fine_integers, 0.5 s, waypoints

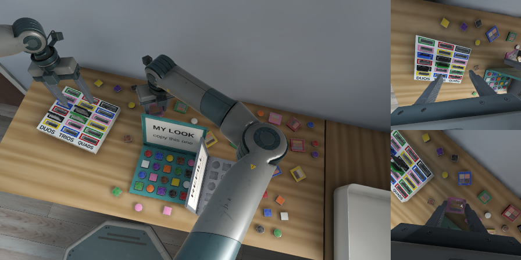R 659 -113 114, 1 14 -99, 48 -87 -11, 55. L 625 146 164, -17 -20 -96, 16 -97 17, 82. Camera 251 -254 978, 38 -2 -93, 14 -99 7
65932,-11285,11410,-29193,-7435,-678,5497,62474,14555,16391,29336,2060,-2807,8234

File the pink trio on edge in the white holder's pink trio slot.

66723,-11272,16940,-27114,-13151,-3505,4415,63732,10540,21695,27564,5723,-5246,8234
